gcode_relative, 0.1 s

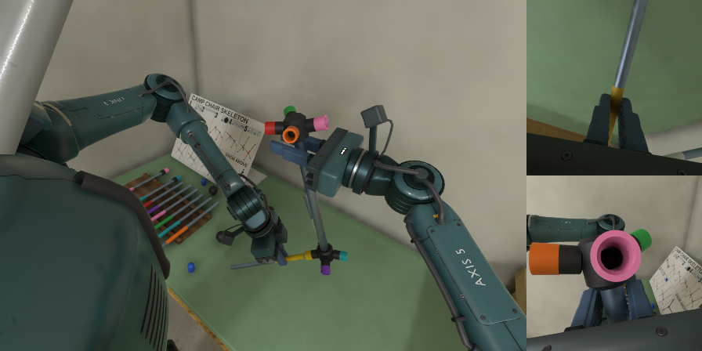R 413 56 459, -22 97 -5, 96 22 19, 25. L 436 21 132, 35 -34 -87, 76 64 6, 11. Base. Camera 121 -186 677, 57 55 -61, 74 -67 8

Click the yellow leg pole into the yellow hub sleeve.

T1 G91 G1 X-0.2 Y0.4 Z0.8 A0.0 B0.0 C0.0 S0.3
T2 G91 G1 X0.0 Y0.0 Z0.0 A0.0 B0.0 C0.0 S0.0
